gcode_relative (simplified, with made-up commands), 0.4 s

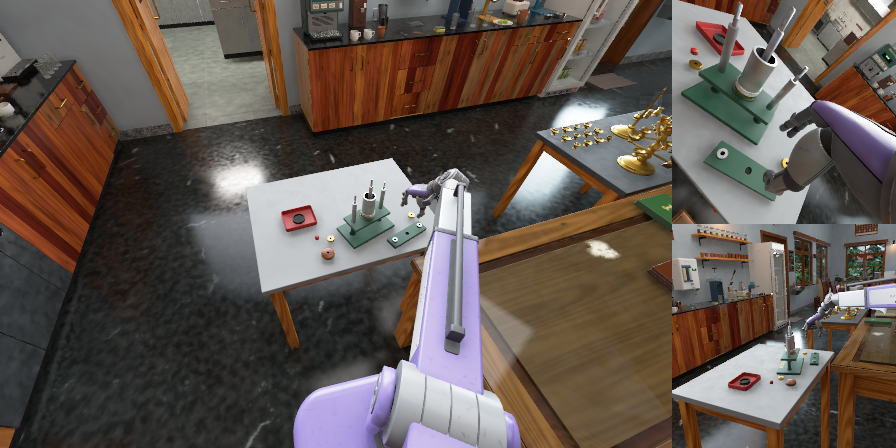R 691 -283 160, -1 0 -100, 93 37 -1, 63, tips 15 9 122, 24 87 123, 6 86 123, -8 32 78, -18 32 71. Base. Head -12 49. Camera 32 153 920, 64 -14 -75, -21 -98 0

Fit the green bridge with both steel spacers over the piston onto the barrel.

G91 G1 X-3.4 Y-8.3 Z-86.7 A0.1 B-0.3 C0.0 S63.5
M100 (thumb) 0.0 -2.4 0.0
M100 (middle) 0.0 2.1 0.0
